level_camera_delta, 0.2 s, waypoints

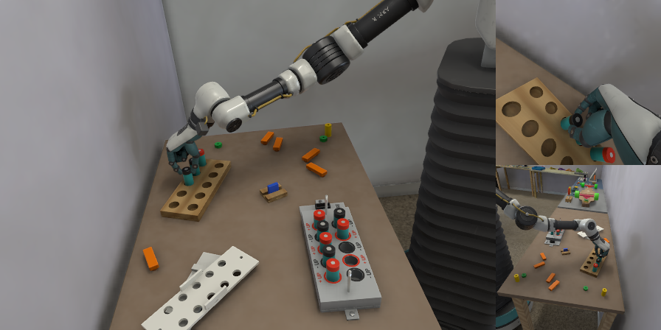R -231 600 915, 1 100 0, -100 1 4, 10, tips 15 29 124, 15 64 125, 7 44 70, -10 40 62, -21 40 56. Base. Camera 667, -6 55 83, 99 10 0

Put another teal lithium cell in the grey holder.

R500500500500499501490t501514496i502487496m500500498r500500498l500500499 B500500500
